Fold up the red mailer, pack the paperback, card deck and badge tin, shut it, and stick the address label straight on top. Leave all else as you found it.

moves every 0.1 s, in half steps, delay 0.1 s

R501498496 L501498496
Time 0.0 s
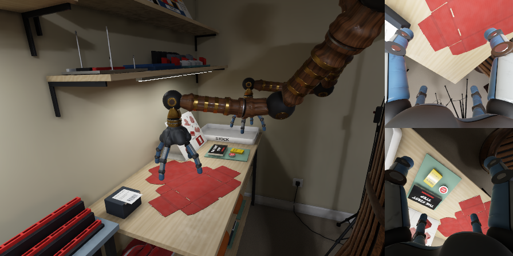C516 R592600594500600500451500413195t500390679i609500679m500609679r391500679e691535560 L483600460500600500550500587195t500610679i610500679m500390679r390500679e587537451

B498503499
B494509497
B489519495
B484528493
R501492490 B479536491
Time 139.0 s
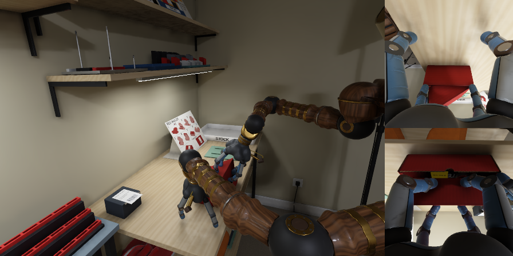C516 R541625487455588519416466459078t500451679i550499679m499549679r451501679e621559566 L511642447516591538410529468184t500602679i602500679m500398679r399500679e553579331

Ri495503499m503497499
hold
Ri494503499 Lm503517504
R498502499496500491500t500502499m503496499r502497500
R498504499490500476500i494503499m504496499 Lr504500502
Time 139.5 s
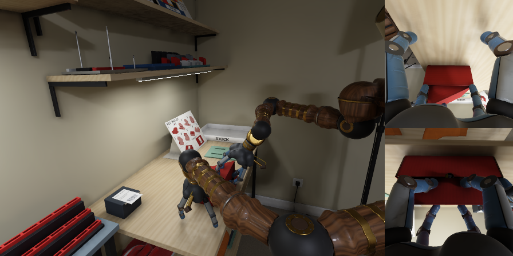C516 R542627487452585520417463458077t500452679i549500679m499549679r452501679e621560566 L510642447516591538410529468184t500602679i602500679m500398679r399500679e553579331

R498504499486500469500r502497500
R500504500486500467500
R507506496486502467500 Lr504500501
R520512489486502467500e486508492 Le496496513
R527518487487500472500t500499500i499501500m501498500e488512492
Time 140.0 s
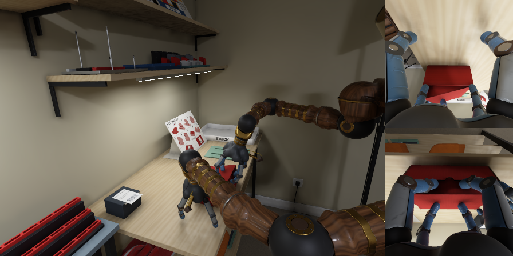C516 R544629486478597509409483462073t500453679i544502678m502546678r453499679e619561565 L510642447516591538410529468185t500602679i602500679m500398679r399500679e553579331

R528520487491500479500i503498500m500499500 Lr504501501
R524524490494500486500m498501500r501500499
R512524493m498502500
R505516497
R503510497i501499501m498502501r500501501
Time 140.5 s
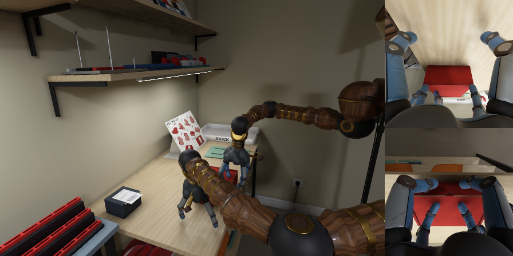C516 R549635484491600504408493462074t500452679i547500678m501546678r453498678e618565564 L511642447516591538410529468184t500602679i602500679m500399679r399500679e553578331

Rm498502501
hold
Rm498503502
Rr501501501
Lm503516503
R500490500t500505500i494500500m499497501r504501501 L501502496t500495500i495500500m501504501r506500500
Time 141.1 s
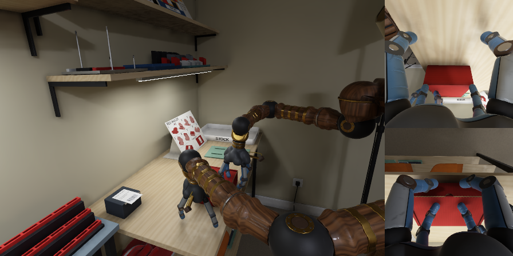C516 R550635484491599504408493462074t500452679i548500679m500546678r452499678e618565564 L511642447516591538410529468184t500602679i602500679m500399679r398500679e553579331

R500454500t500511500i488500500m500491501r510501501 L500482494t500489500i489500500m500501500r511500500
R498422501499494498500t500511500i487500500m500487500r512500500e497456497 L500460492t500489500i489500500m500499500r499500500
R498414506501484498500t500512500i487500499m500487499r513500499e497450495 L502442492t500492500i489500500r495500500
R497428512501474498500t500510500i493500499m500489499r512500499e502464499 L496438493498500506500t500495500i488500500
R491452518501462496500t500505500i494500500m500494500r505500500 L485440494500500508500t500496500i488500500
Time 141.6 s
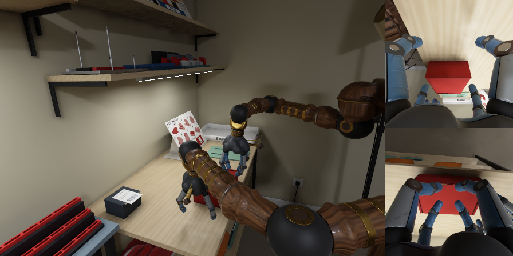C516 R549617485492600502413494452043t500469679i532500679m500532679r468500679e619556565 L509631445513593535409525467170t500588679i586500679m500398679r399500679e552572330

R487468525501454496500t500504500i496500500m500496500r504500500 L468450495500498516500t500495500i488500500
R487478525501452498500t500503499i494500498m500495498r505500498 L451474497501496527500t500495500i488500500
R487478523502452499500t500501500i498500500m500498500r502500500 L442486499503496534500t500496500i488500500e500480492
R487476523503454497500t500503499i495500498m500495498r505500498 L440490498502494536500t500496500i488500500
R488474522503454497500t500507497i490500496m500490496r509500496e497490497 L441492496502494536500t500497500i488500500
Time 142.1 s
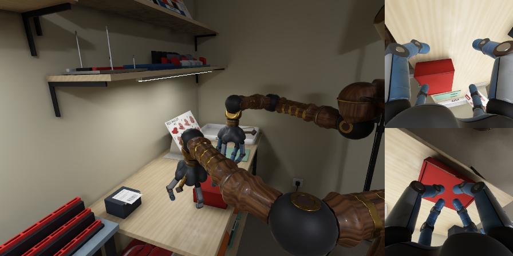C516 R545610493495600500443497418034t500473678i526500678m500526678r473500678e621555566 L495623445489593536407502464164t500582679i567500679m500398679r399500679e552565328

R488476522502454499500t500499501i501500501m500501501r499500501e497492497 L438492497504494537500t500496500i488500500
R487476523502454499500m500505502e498498499 L438492497504494537500t500496500i488500500
R487476523501454498500t500496502e495496496 L440494498502494536500t500496500i488500500
R487476523501454498500 L438494497502494538500t500497500i487500500
R489476524502452499500e491490493 L438496497504494538500t500497500i488500500
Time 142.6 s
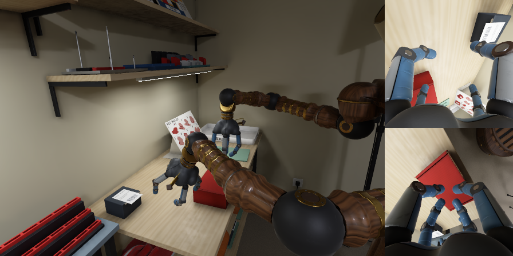C516 R541604500497600499485498401035t500473679i527500679m500528679r473500679e622553566 L476621445457583536413472459158t500576679i549500679m500398679r399500679e552563326

R487476523502452499500e498462493 L440494498504494537500t500496500i487500500
R487474523502454499500e500460494 L438494497502494536500t500496500i487500500
R489474524502454499500e495482495 L438494497504496538500t500496500i487500500
R489476524503454497500e491488493 L438496497504496538500t500496500i487500500
R489482516502464499500e490482491 L455498498502496530500t500492500i494500500
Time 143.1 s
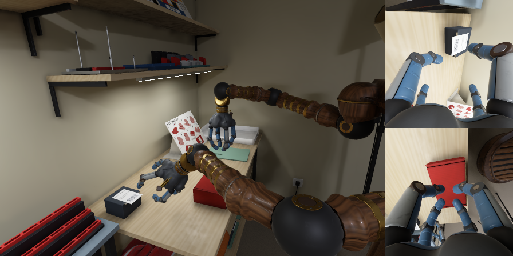C516 R537597507500600500531500405035t500473679i527500679m500528679r473500679e622545565 L457619445430562536429446455152t500570679i529500680m500398679r399500679e552567326

R496490505500484500500e495488495 L482500499t500489500i494500499
L499500498t500488500
R502498499 Lt500488500
Lt500487500
Lt500487500
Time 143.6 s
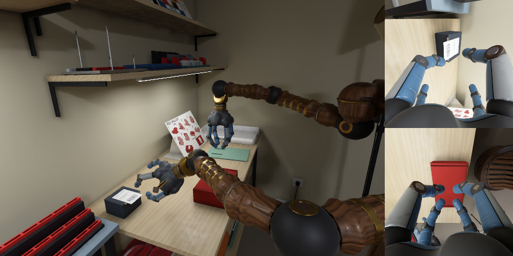C516 R536596508500600500538500407035t500473679i527500679m500528679r473500679e623544565 L454619446426558535433442454134t500551679i524500679m500398679r399500679e552569327

Lt500487500
Lt500487500
Lt500487500
Lt500487500
Lt500496498i495500498m500506501r507500501
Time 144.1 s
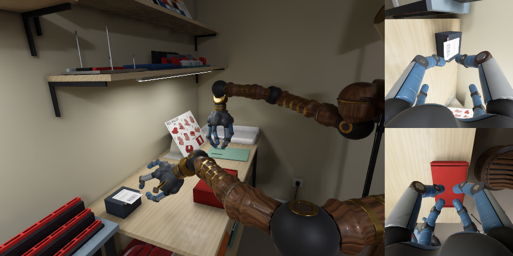C516 R536596508500600500538500407035t500473679i527500679m500528679r473500679e623544565 L454619446426558535433442454112t500530679i524500679m500398679r399500679e552569327

Lt500489494i482500491m500525503r525500503
Lt500496500i501500501m500504500r504500500
Lt500499502i506500503m500502498r502500499
Lt500501503m500501498r502500498
Lm500508499r508500499
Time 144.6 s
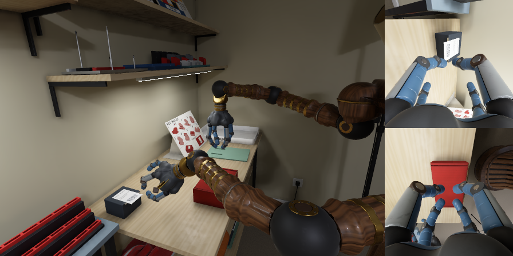C516 R536596508500600500538500407035t500473679i527500679m500528679r473500679e623544565 L454619446426558535433442454095t500525679i522500678m500410679r411500680e552569327

Lm500511499r510500499
Lm500511500r511500500
Lm500512500r512500500
Lm500512500r512500500
Lm500512500r512500500
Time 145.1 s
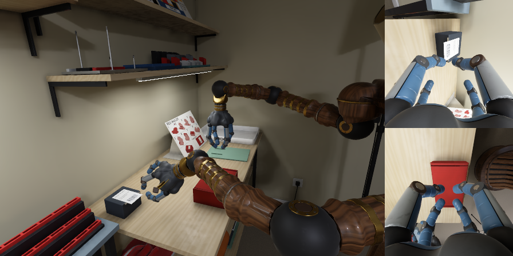C516 R536596508500600500538500407035t500473679i527500679m500528679r473500679e623544565 L454619446426558535433442454077t500524679i523500679m500428679r428500679e552569327

Lm500512500r512500500
Lm500512500r512500500
Lm500512500r512500500
Lm500512500r512500500
Lm500512500r512500500
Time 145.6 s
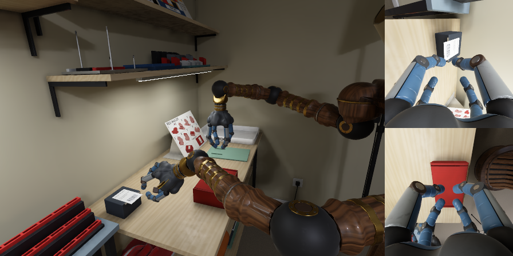C516 R536596508500600500538500407035t500473679i527500679m500528679r473500679e623544565 L454619446426558535433442454058t500524679i523500679m500446679r446500679e552569327

Lm500512500r512500500
Lm500512500r512500500
Lm500512500r513500500
Lm500513500r513500500
Lm500513500r513500500
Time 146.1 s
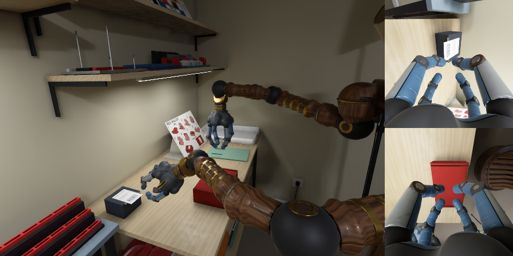C516 R536596508500600500538500407035t500473679i527500679m500528679r473500679e623544565 L454619446426558535433442454040t500524679i523500679m500464679r465500679e552569327

Lt500499499i499500499m500511499r509500499
L501502498501500502500t500490495i486500493m500514493r514500493
L492522500508500515500t500501500i501500500m500504500r504500500
L484546504515500529500t500498499i496500498m500505498r505500498
L484558506518500534500t500494497i491500495m500511495r511500495
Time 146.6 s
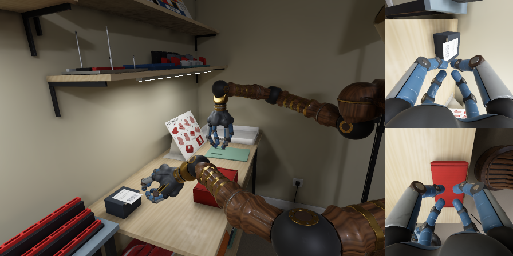C516 R536596508500600500538500407035t500473679i527500679m500528679r473500679e623544565 L452624446421548538439438451024t500521677i519500676m500477677r478500677e553579326

L483554508518500534500t500502501i504500502m500497501r498500501
L476548510518500534500t500506503i509500504m500495504r495500504
L471546515516500533500e537616539
L466536518511500526500e531588552
L464522519507500519500e522558554
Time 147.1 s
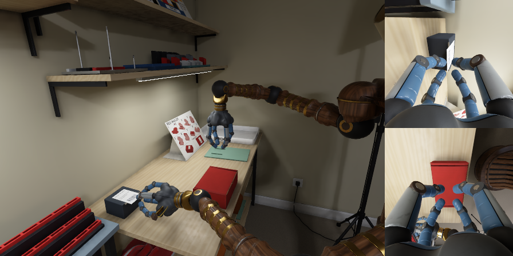C516 R536596508500600500538500407035t500473679i527500679m500528679r473500679e623543565 L444635451412519543457430443028t500524679i523500678m500476679r477500679e561608333

L465512513506500510500e507530550
L472502511
L484496506
hold
hold
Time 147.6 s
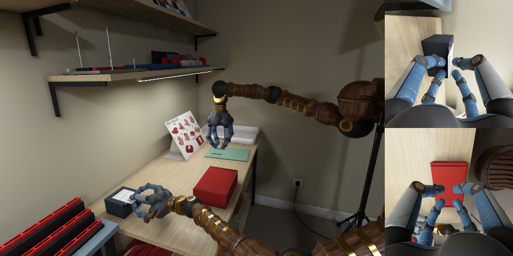C516 R536596508500600500538500407035t500473679i527500679m500528679r473500679e623543565 L437637454411514543460430441028t500524679i524500679m500476679r477500679e561610340

L502498499
Lt500497500i498500501m500503500r503500500
Lt500494500i496500501m500506500r506500500
Li495500500
Lt500494499i493500499m500506499r506500499
Lt500494499i493500499m500506499r506500499
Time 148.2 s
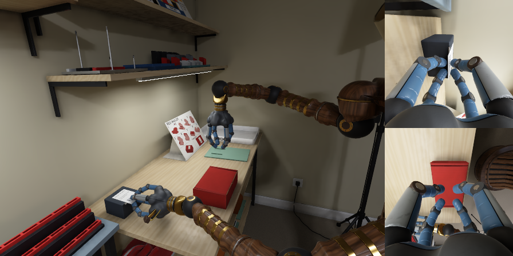C516 R536596508500600500538500407035t500473679i527500679m500528679r473500679e623543565 L437637454411514543460430441016t500517679i519500679m500482679r482500679e561611340

Lt500495500i494500500m500506500r505500500
Lt500496500i495500500m500505500r505500500
Lt500496500i495500500m500505500r505500500
Lt500501500i494500500m500501500r506500500
Lt500498499i496500498m500504498r504500498
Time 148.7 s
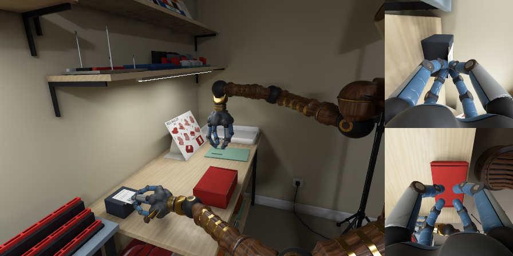C516 R536596508500600500538500407035t500473679i527500679m500528679r473500679e623543565 L437637454411514543460430441006t500513679i513500680m500487680r488500680e561611340

Lt500494497i491500494m500510494r509500494
Lt500490494i486500490m500515491r514500490
Lt500490494i485500490m500516490r515500490
Li486500491m500515491
Lm500514492
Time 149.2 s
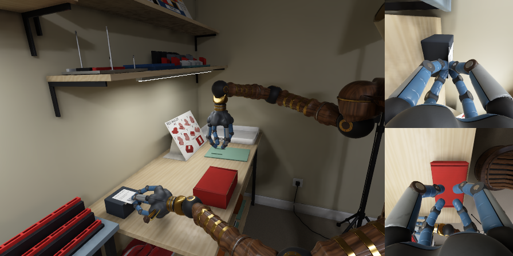C516 R536596508500600500538500407035t500473679i527500679m500528679r473500679e623543565 L437637454411514543460430441003t500511678i511500678m500489678r489500679e561611340

Li487500492r514500492
hold
L505498497
L517496490
L531494484
L543480479
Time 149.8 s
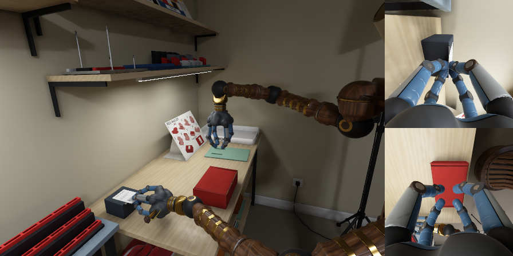C516 R536596508500600500538500407035t500473679i527500679m500528679r473500679e623543565 L440637453411514543460430441002t500511678i511500678m500489678r489500678e562611337

L541460478
L539448478
L541444480
L545440479499500498500
L551440481497500495500
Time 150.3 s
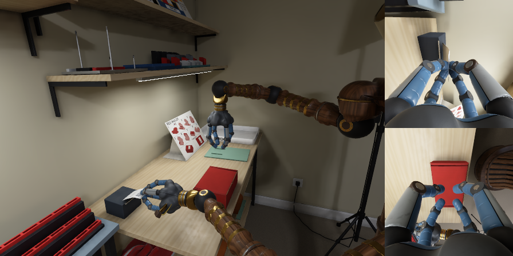C516 R536596508500600500538500407035t500473679i527500679m500528679r473500679e623543565 L452624447411515543460430441002t500511678i511500678m500489678r489500678e562607324

L569452498i488500493r513500493e495470472
L585470522499500498500
L594484536499498498500
L597492546t500490494
L601496549500498500500
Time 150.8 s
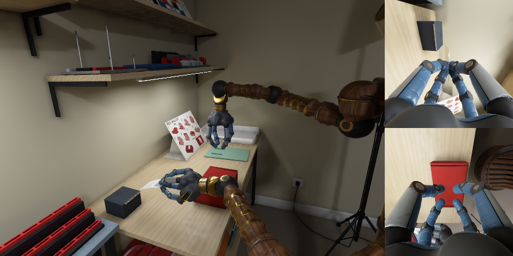C516 R536596508500600500538500407035t500473679i527500679m500528679r473500679e623543565 L472617452411518542458430442002t500511678i511500678m500489678r489500679e562604320

L599498548e499520541
L599498548501498498500e497516547
L599496546e498516553
L601496549500496500500
R502498494 L601496549
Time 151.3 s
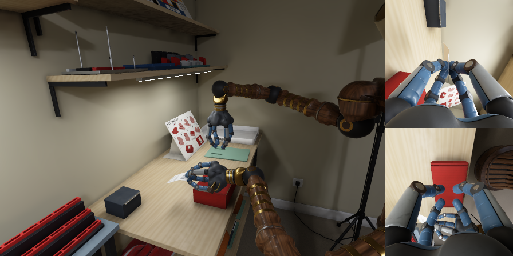C516 R536596508500600500538500407035t500473679i527500679m500528679r473500679e622543565 L502616466411519541458431441002t500511678i511500678m500489678r489500679e562610334

R490494475 L601496549498498499500
R478488450 L599496548t500489494i489499494r512501493
R474486437e448488465 L599498548501498498500
R474486437e448486463 L599498546501496498500t500491495i488500493m500515491r513501492
R473486439e452490464 L599496546i489500493r514500491
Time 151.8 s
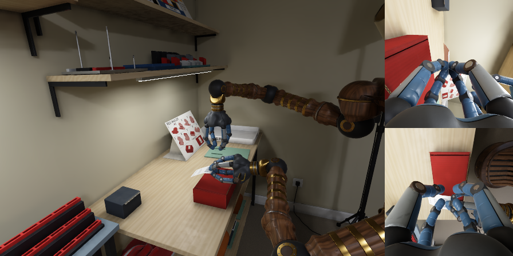C516 R531594498500600500538500407035t500473679i527500679m500528679r473500679e615541560 L527616478410521539458431441002t500511678i511500679m500489678r489500679e563614349

R475486439 L595496547
R475488439 L562498530500498500500i489500494
R475488441 L523498508
R482492460
hold
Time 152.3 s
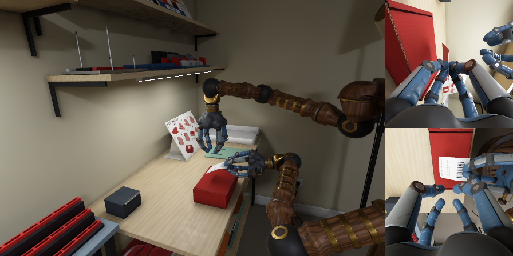C516 R523591482500600500538500407035t500473679i527500679m500528679r473500679e601539548 L542616486410521538459431441002t500511678i511500679m500489678r489500678e566617365

hold
hold
Lr515500491
hold
R502496494
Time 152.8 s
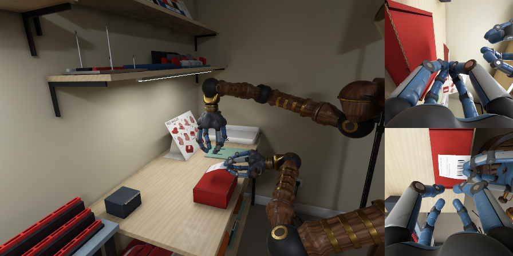C516 R523591482500600500538500407035t500473679i527500679m500528679r473500679e601539549 L542616486410521538459431441002t500511678i511500679m500489678r490500678e566617365

R502496494
Li490500494
Lm500514491
Lr515500490
hold
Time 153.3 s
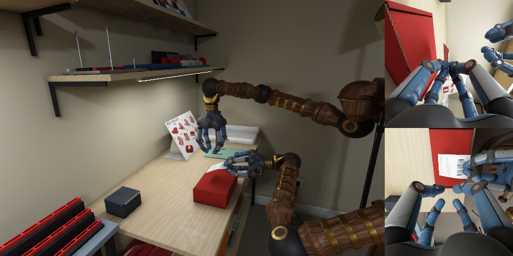C516 R523591481500600500538500407035t500473679i527500679m500528679r473500679e601539548 L542616486410521538459431441002t500511678i511500678m500489678r490500678e566617365

R499506504 L501504498499500498500
R492522521e501510504 L495514503498498493500i489500494m500515491r514500492
R487534534 L493522504495498486500
R485538537 L496524501493500481500i490500494r515500491
R486540536 L501524498490500476500
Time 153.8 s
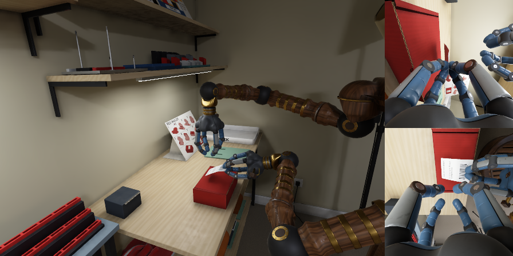C516 R520598488500600499538499407035t500473679i527500679m500528679r473500679e602543551 L541621487412531536453433443002t500511678i511500678m500489678r489500678e567618366

R490540530 L501522498490500476500i490500495e500498508
R496546524502500501500 L501520498490500476500e498496508
R500550515e504524507 L498518499490500475500
R504552507 L498514499490500475500
R508554502 L500512500490500476500
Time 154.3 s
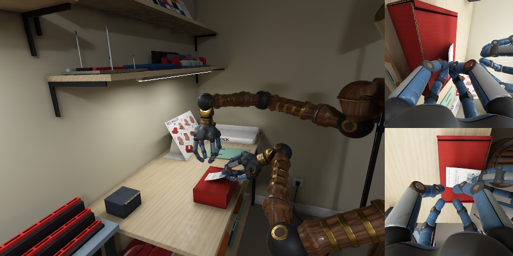C516 R519612494500600500538500407035t500473679i527500679m500528679r473500679e604550553 L541628487422554532438440449002t500511678i511500679m500489678r489500678e567618369

R510554503 L498512499491500479500
R510554503e506530508 L498512499493500481500
R508542502 L501508498494500486500i489500494r514500492
R504520499 L501502498
L501498498501500498500i490500494r515500491
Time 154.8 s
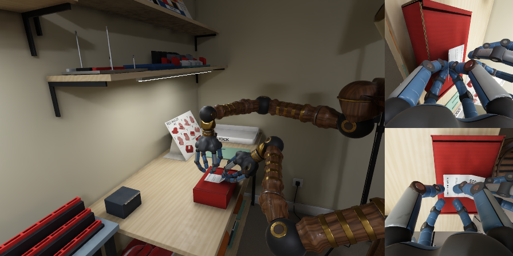C516 R520625495500600500538500407035t500473679i527500679m500528679r473500679e605557555 L540631488431567528430447453002t500511678i511500679m500489678r489500678e567617372

hold
hold
hold
Lm500514492
R502496501 Lr516500490
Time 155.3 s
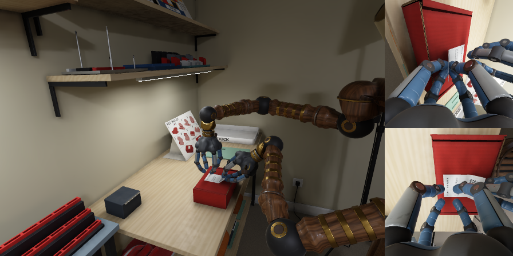C516 R520624495500600500538500407035t500473679i527500679m500528679r473500679e605557555 L540631488431567528429447453002t500511678i511500679m500489678r489500678e567617372

hold
Li489501494m500515491r514500492
hold
Li490501495r515500491
R503500497
R507516496 Lm500514492
R512532495
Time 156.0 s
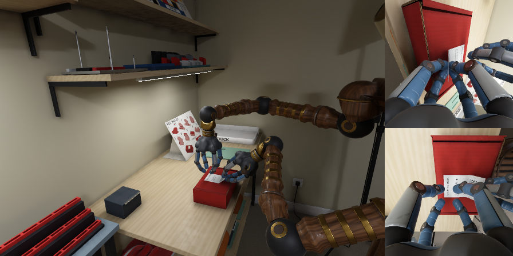C516 R520625496500600500538500407035t500473679i527500679m500528679r473500679e606557556 L540631487431567528429447453002t500511678i511500679m500489678r490500678e567617372

R512538495 Lr516500490
R512534495
R507528496e498516499 Li490500494r515500491
R503520497e498510499
R503520497t500498501i501500500 Li489501494m500515491r514500492
